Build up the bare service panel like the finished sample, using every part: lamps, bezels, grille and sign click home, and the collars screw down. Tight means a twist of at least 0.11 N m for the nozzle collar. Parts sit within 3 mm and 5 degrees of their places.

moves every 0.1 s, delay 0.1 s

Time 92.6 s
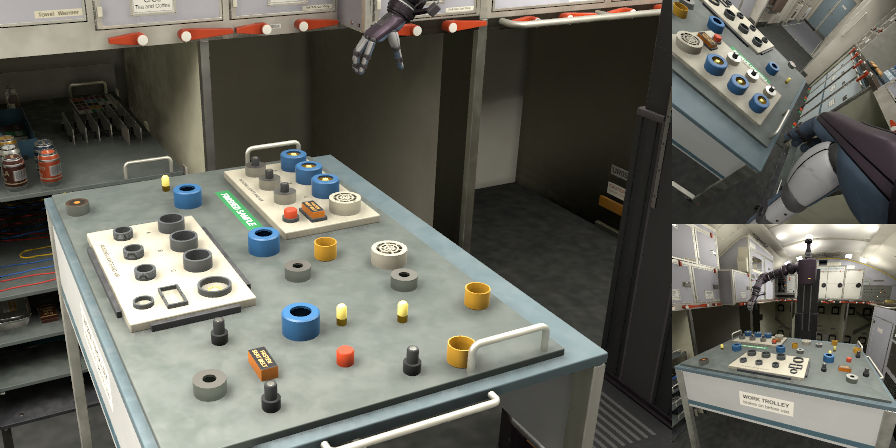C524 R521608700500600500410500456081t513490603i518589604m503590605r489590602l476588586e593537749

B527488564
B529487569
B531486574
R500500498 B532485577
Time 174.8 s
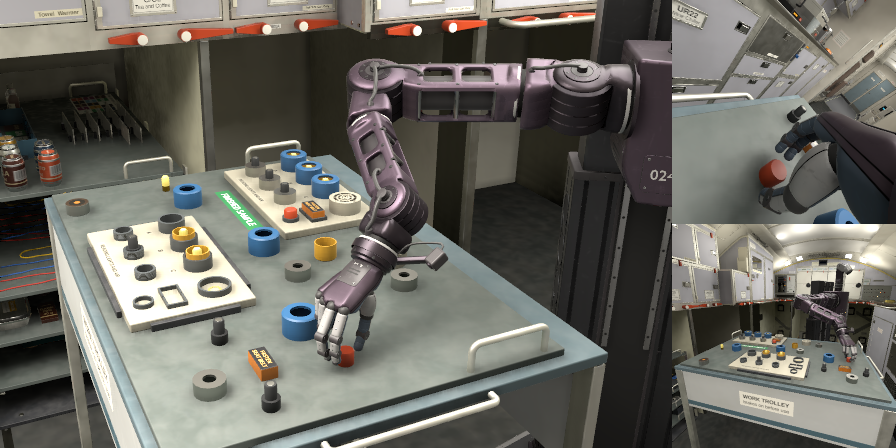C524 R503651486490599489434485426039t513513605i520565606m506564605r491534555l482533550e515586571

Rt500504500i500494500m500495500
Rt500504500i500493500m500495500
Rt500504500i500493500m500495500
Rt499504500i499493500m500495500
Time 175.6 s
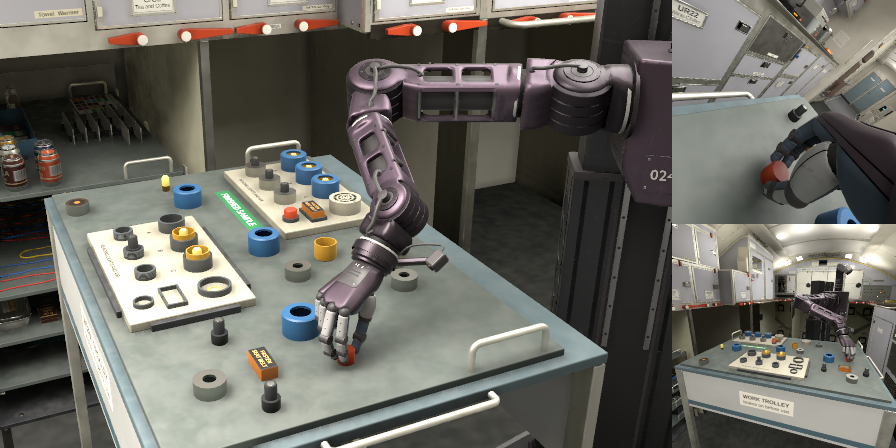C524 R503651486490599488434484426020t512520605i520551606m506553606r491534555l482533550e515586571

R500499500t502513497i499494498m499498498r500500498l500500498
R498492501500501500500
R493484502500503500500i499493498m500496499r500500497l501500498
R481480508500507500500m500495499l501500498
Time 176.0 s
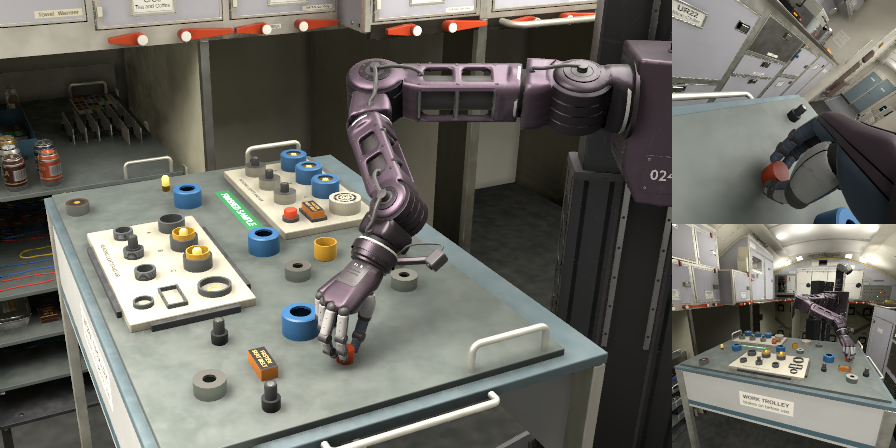C524 R502650486490599489434485426018t512521605i520550606m505553605r491534554l482533549e515586572

R469481514500510500500m500495498r500500498
R458485518500512500500t501511498r500500498l500500498
R452489520500513501500r500500498
R450492521500513501500t501512497r500500498l500500498e501500508
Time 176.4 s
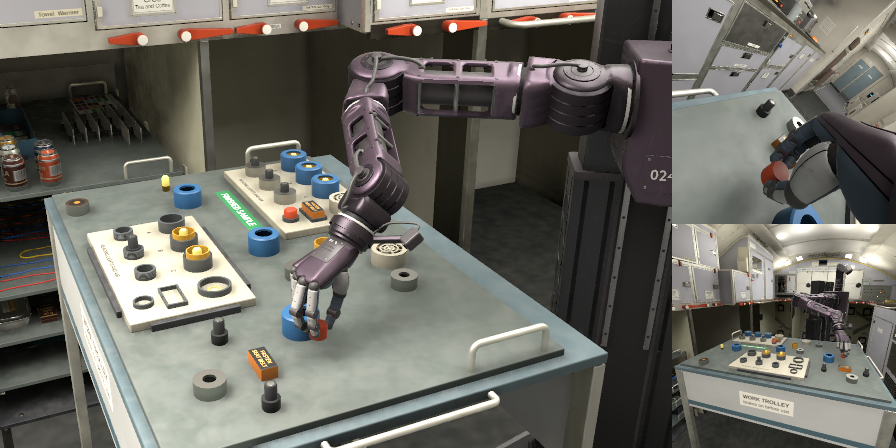C524 R491643491489599490426485435018t512521605i520550606m505552605r492534551l482533546e516584576

R450493522500513501500t501513497r500500498e500501505
R450494522500513500500t502514496i498492497m500495498r500501498l500501498e500502501
R450496522500513500500t502515496
R450498521500513500500r500501499
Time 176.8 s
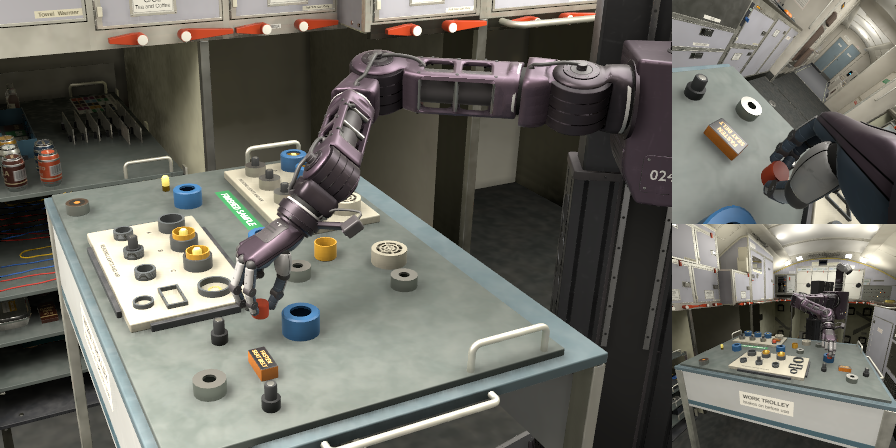C524 R471640500487599492415485449017t512521605i520550606m505552605r492534549l482533544e516584578

R449498521500513501500t502514497r500501499l500501499
R450499521500513501500
R450500521500513501500
R452502520500513501500
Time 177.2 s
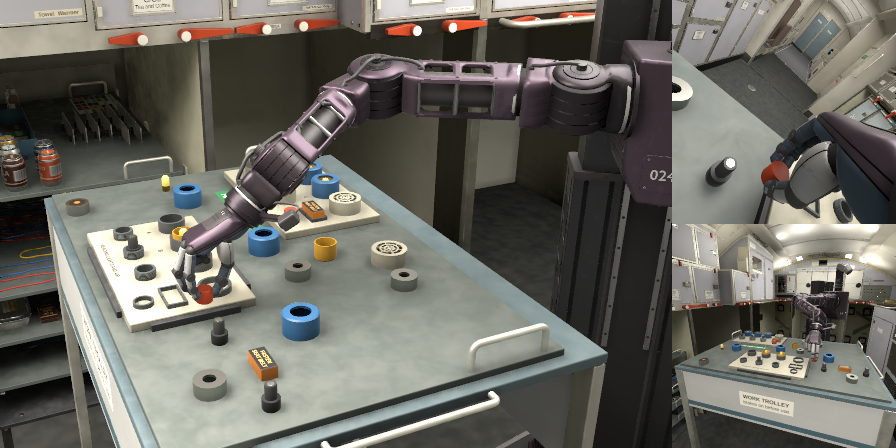C524 R450640508486599494408485465017t512521605i520550606m505552605r492535548l482535543e516585574

R456504518501513501500r500501499
R465506515501511501500
R475508511500509501500
R487505506500506501500
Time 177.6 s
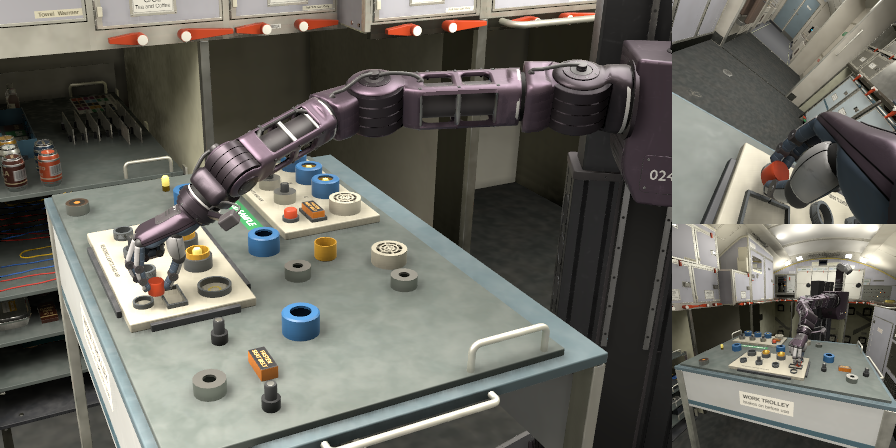C524 R433642516486599497403485481017t512521605i520550606m505552605r492536547l482535543e515589563

R496502502
hold
hold
hold
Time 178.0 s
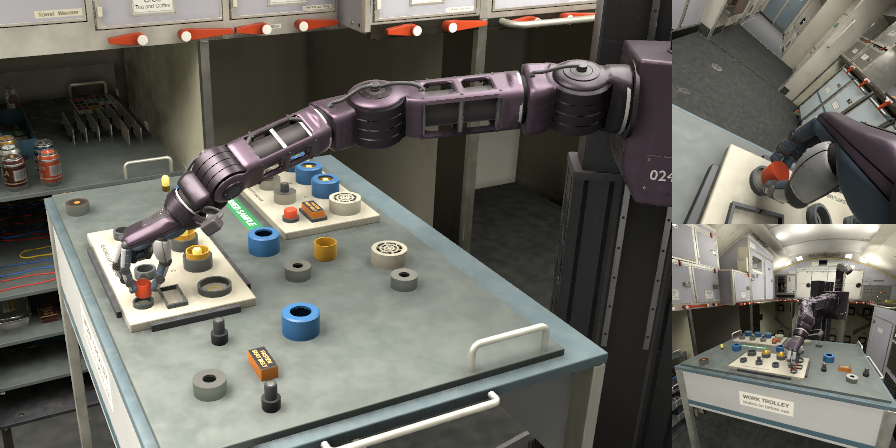C524 R429643517485599498402485486017t512521605i520550606m505552605r492536547l482535543e515591557

hold
hold
R503499500
hold
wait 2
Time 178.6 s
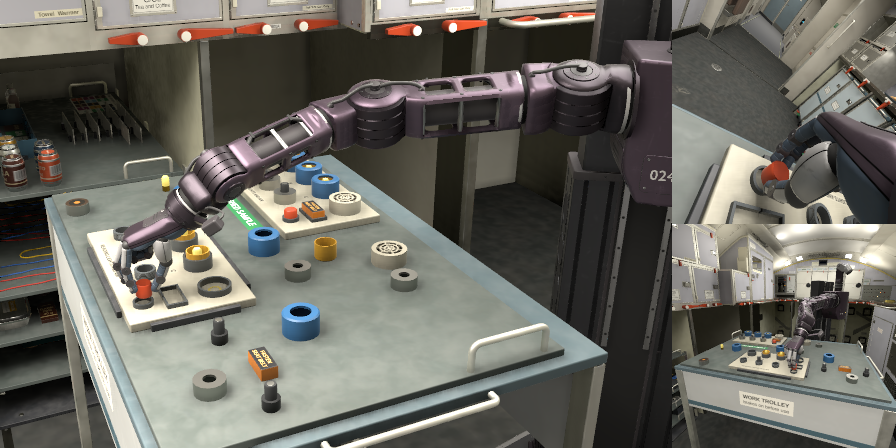C524 R429643517485599498402484486017t512521605i520550606m505552605r492536547l482535543e515591558

R501502499499500498500
R500504498497500496500
hold
R501501499
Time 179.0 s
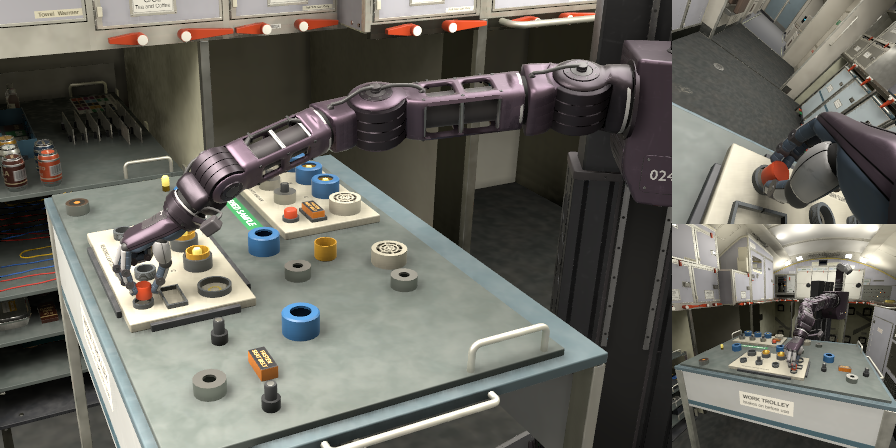C524 R429644517487599496402487486017t512521605i520550606m505552605r492536547l482535543e515592555

R502502501
R502503501500500500500
R502504501
R502504500
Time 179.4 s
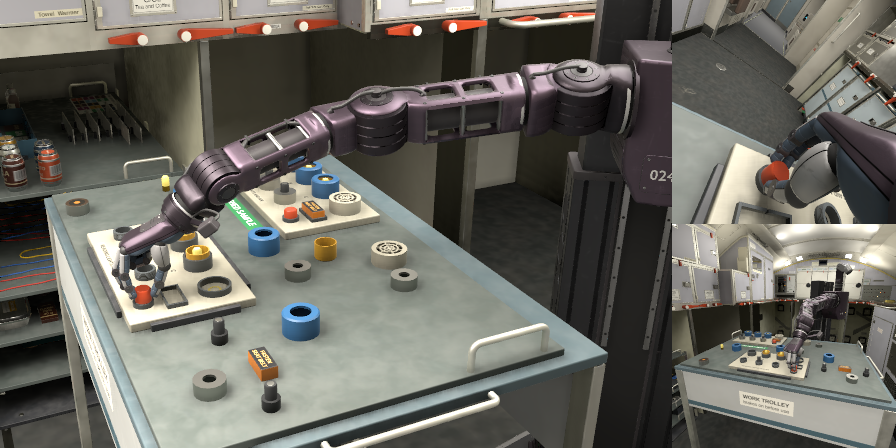C524 R428645517488599495402488486017t512521605i520550606m505552605r492536547l482535543e516592554

R502503500
hold
hold
Rt501507499i499496499m500497500
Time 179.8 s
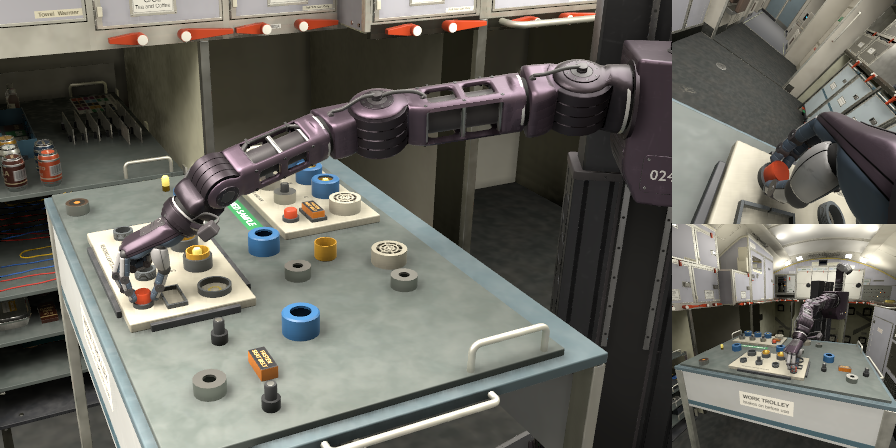C524 R428647517488599495402488487017t512521605i520550606m505552605r492536547l482535543e516593553

R503499500t500499500i500499500m500499500
Rt500498500i500502500m500502500
R502498500t500496500i500504500m500504500
R502491500t501492499i500514499m500510499r500500501l500500501
R504485500t501495500r500498505l501498502
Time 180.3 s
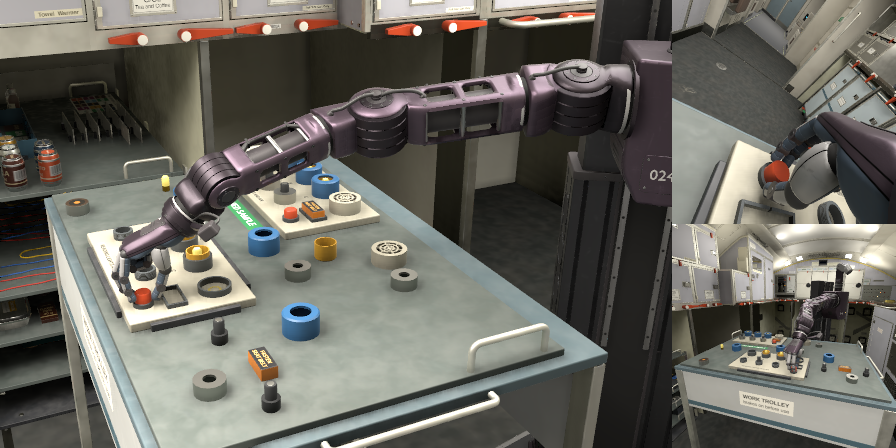C524 R429647517488599495402488486022t512519605i520552606m505555605r492536547l482535543e516593554

R514488502502500498500t501499500i500508499m500506500r500499504l500498504
R522497504504500497500i500501500r500498504l500499503
R518507504t500502500r500499504
R508514502m500499500r500500504l500501503
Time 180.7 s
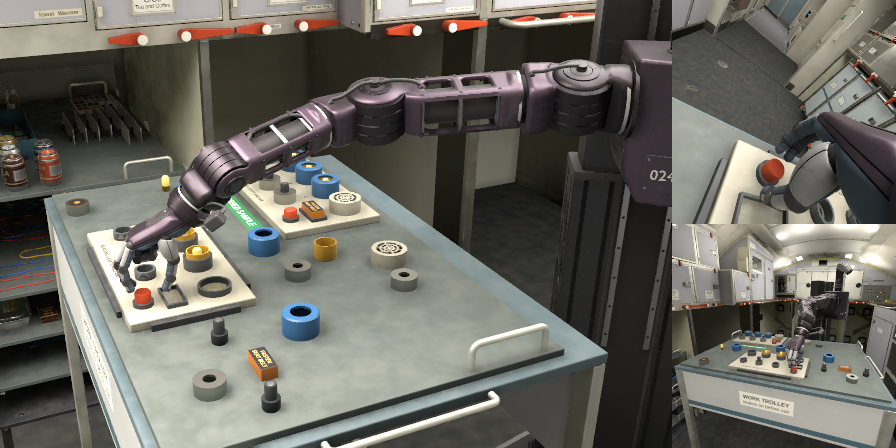C524 R433643517490600498401490486036t513515605i520564605m505563605r492534551l482533546e515590560

R502517500m500499500
R500521499i500498500l501499503
R500522499i500497500
R500521499i499496500m499497501
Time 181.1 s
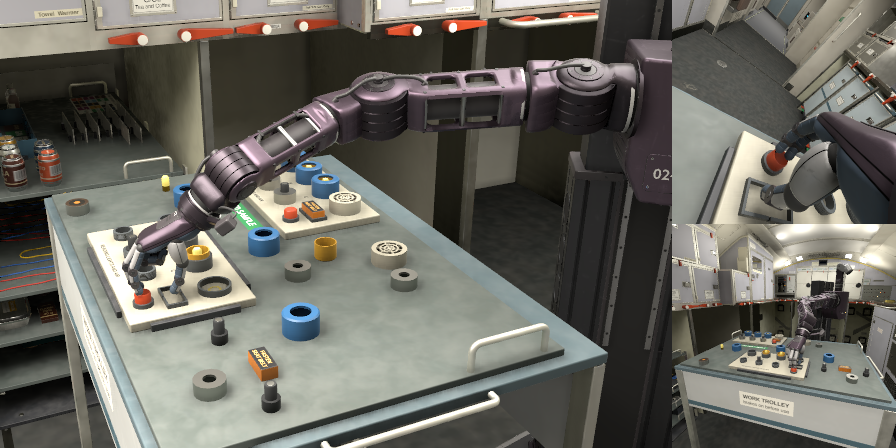C524 R434645518488599497402488486037t513516605i520565605m506565604r492534555l482534549e515590561

R501511499m499496502
R502500501
R502492506i499496501
R502488511i500496500
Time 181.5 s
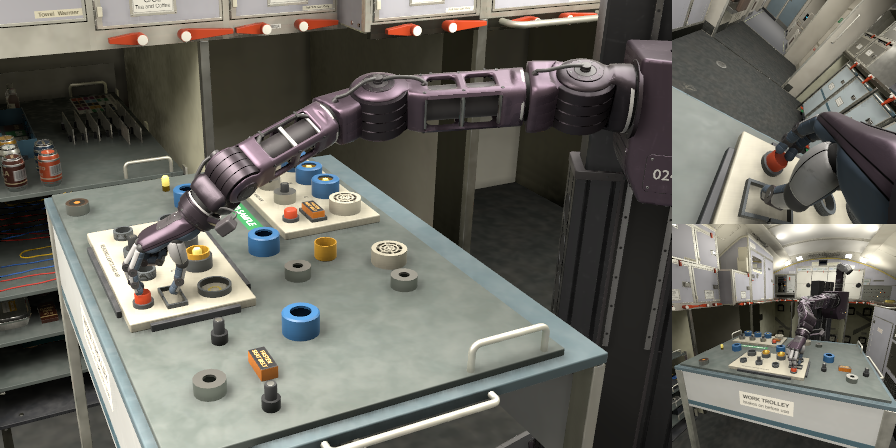C524 R434644518488599498402488486035t513516605i520564605m505564605r492534555l482533550e515589562

R503488510i501500500
R503492504i501502500m500501500
Ri500502500m500502499
hold
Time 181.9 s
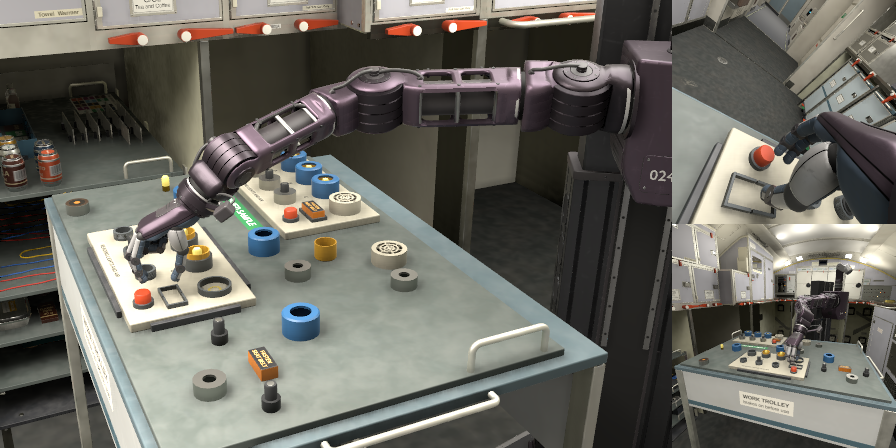C524 R434641521491600499401491486033t513516605i520561605m505561606r492534555l482533550e515588566

hold
hold
R511495492500498499500t500501500i500499500
R521492482501496498500t501509498i500496499m500497499l500500499
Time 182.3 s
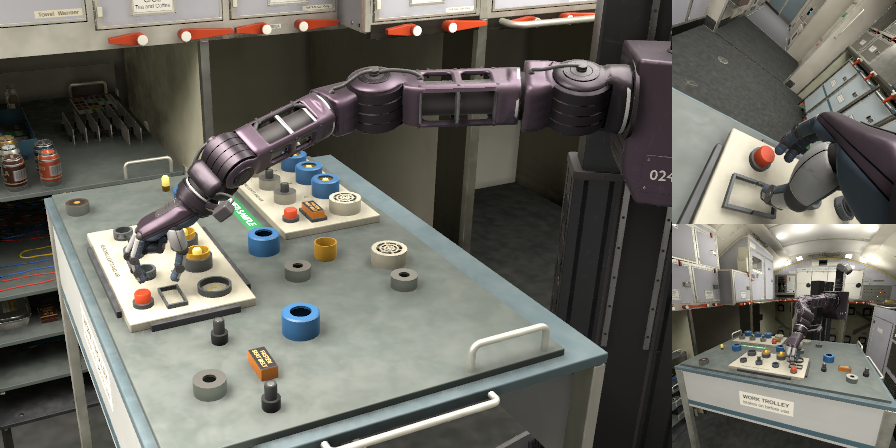C524 R434641521491600499401491486034t513516605i520562605m505563605r492534555l482533550e515588566

R531493472501494497500t500502500i500498500m500497500l500501500
R538497465501493496500t500510498i500495499m500495499r500500499l500500499
R541501463501492496500t500498500i500501500m500501500r500500501l500500501
R540504464501492496500i500501500m500501500r500500501
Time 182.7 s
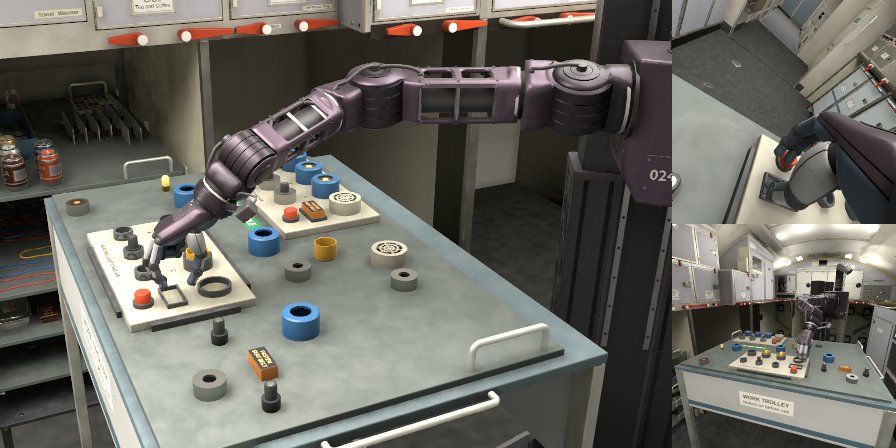C524 R445639511495600499402495479025t513521604i520559605m505559605r492534555l482533550e515586567

R533508471501493497500t500495501m500501501
R525510478500495497500
R514507488500497498500
hold
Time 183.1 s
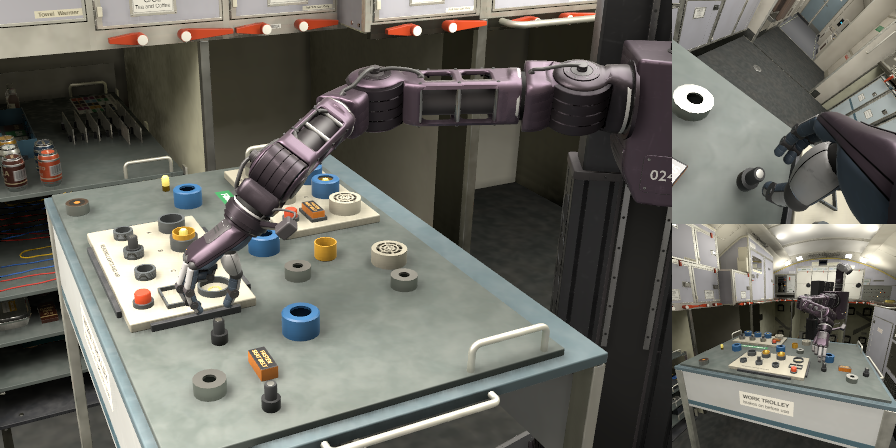C524 R458642499499600500405499470029t513519604i520560605m505560605r492534556l482533551e515587565

hold
hold
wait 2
R500499500
hold
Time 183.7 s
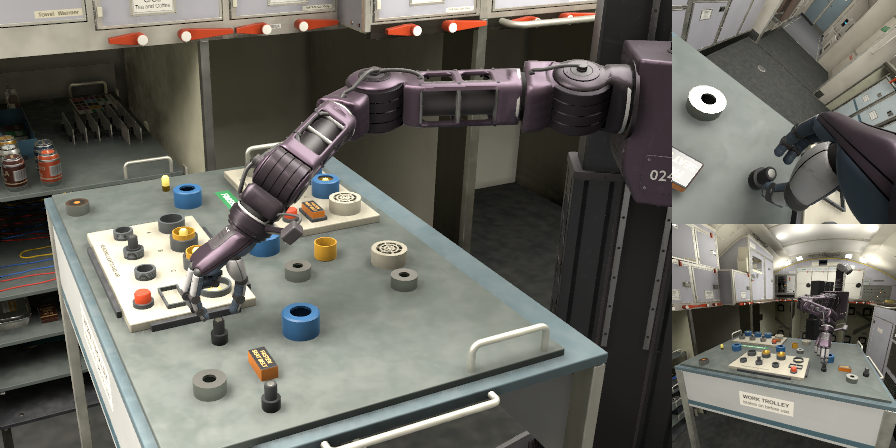C524 R459642498500600500405500469029t513518604i520560605m505560605r492534556l482533551e515587565

hold
hold
R501510500t500505500i500496500m500495500
R502519500
R502517500t500505500i500496500m500495500
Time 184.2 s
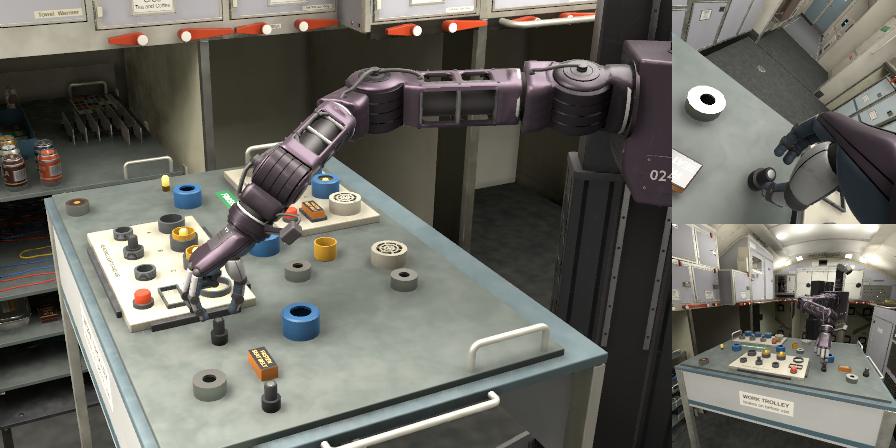C524 R459643498500600500405500469027t513519604i520559605m505559605r492534556l482533551e515588564

Rt500504500i500496500m500495500
Rt500504500i500496500m500495500
Rt500504500i500496500m500495500
Rt500504500i500496500m500495500
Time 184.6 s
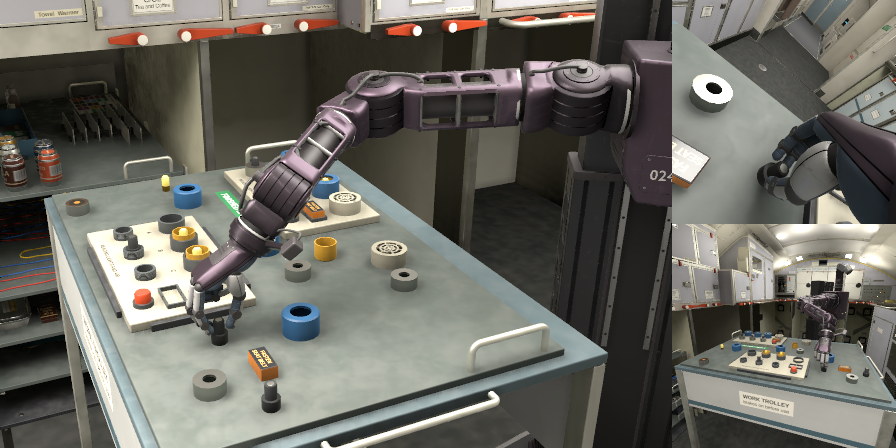C524 R459648498500600500405500469015t513525604i520554605m505552605r492534556l482533551e515589563

Rt500499500i500496500m500499500
Ri500496500
R501498500i500495500
R500492500i500495500
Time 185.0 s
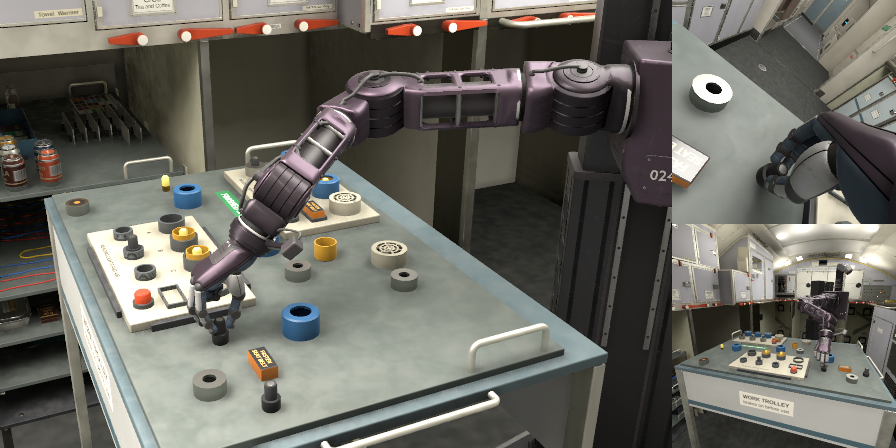C524 R459648498500600500405500469012t513525605i520549605m505550606r492534556l482533551e515589563

R497485500t500504499i500499500m500498499l500500499
R491478499t500509498i499499499m500496498r500500498l500500498
R484475498500501500500t500508498
R479474496i499498499r500500497l501500498
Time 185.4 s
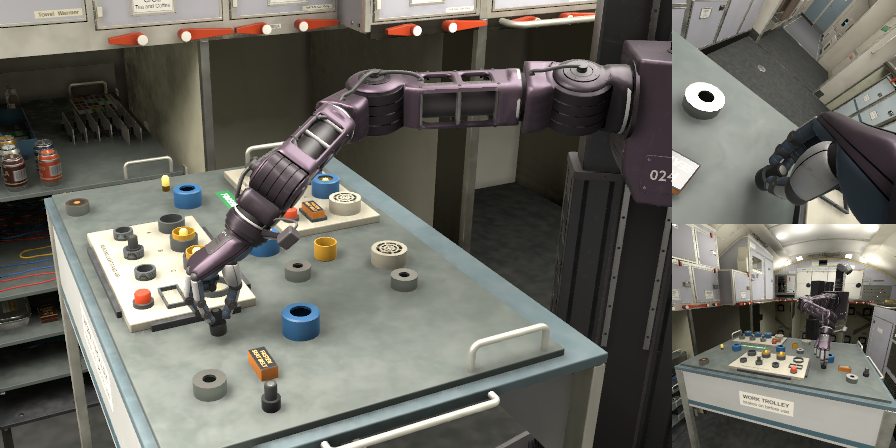C524 R457643498500600500405500469010t513526604i520547606m505549605r492534555l482533550e515588563

R475475496500501501500t501508498i499497498l501500498
R478481497500501501500i499496498m500495498r500500498
R482488497r500500498l500500498
R490494498500501500500t501510497r500500498l500500498
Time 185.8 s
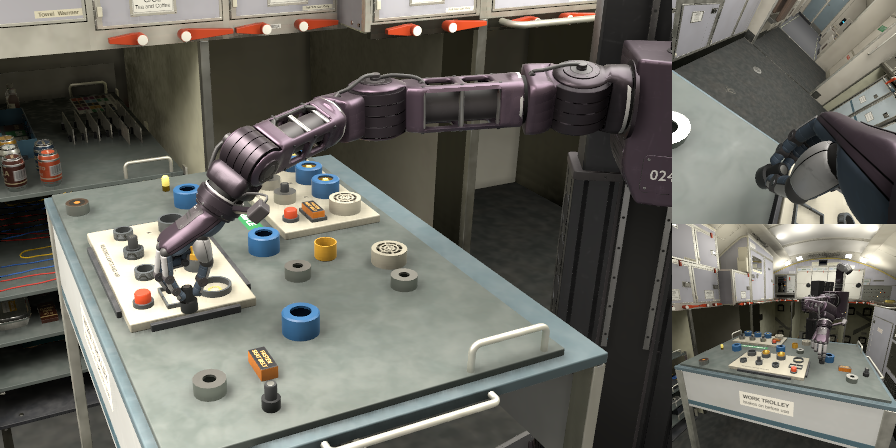C524 R448634497500600500405500470009t513527604i519548605m505549605r492534552l483533547e515588556

Rt500508498m500496499r500500498
Rr499500498l500500498
Rm500496498r499500498l500501498
R501500501
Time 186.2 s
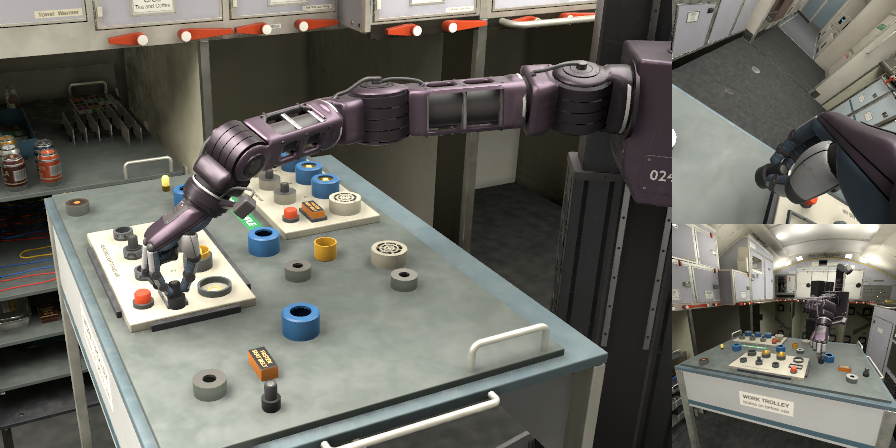C524 R445632496500600500404500471009t513527604i519548605m505549606r492534550l482533545e516589552

B498499500
Ri500497499r500501499l500501499 B492494500
B483488500
B474483500
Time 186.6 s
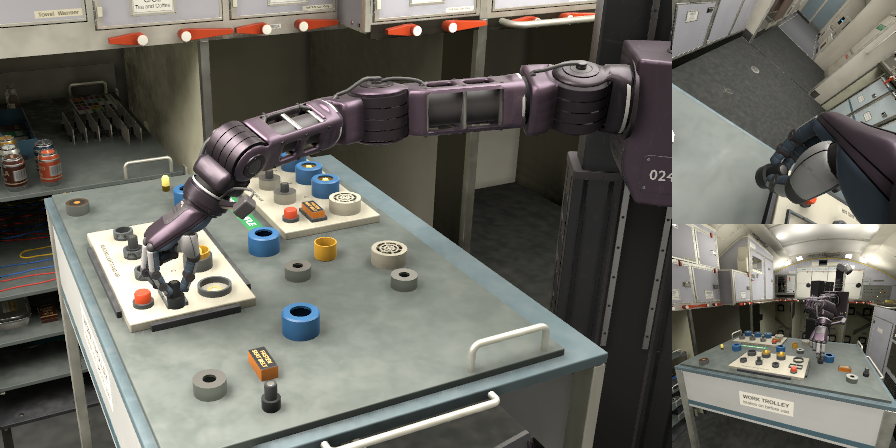C524 R445633497500600500404500471009t513527604i520548605m505549605r491534549l482534544e515589553

B465478500
Rr500501499 B459473499
B453468499
B449466500
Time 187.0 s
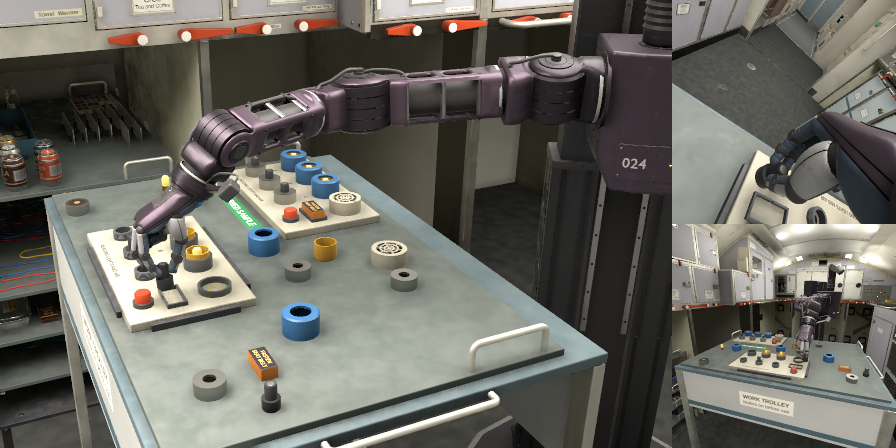C524 R437633513500600500404500471009t513527604i520547605m505549605r491535548l482535543e508589569

B446464500
B444463500
B444463499
B446464499
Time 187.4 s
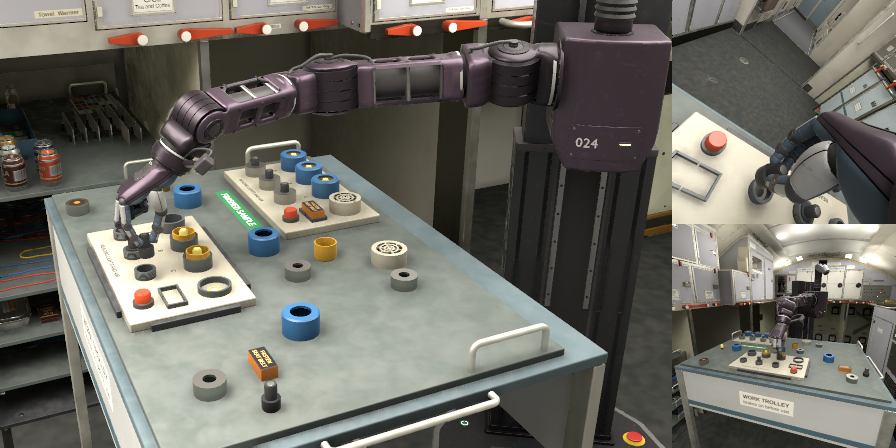C524 R425633539500600500404500471009t513527604i520547605m505549605r492536547l482535543e496589594

B449466499
B453469500
B459473500
B466478500
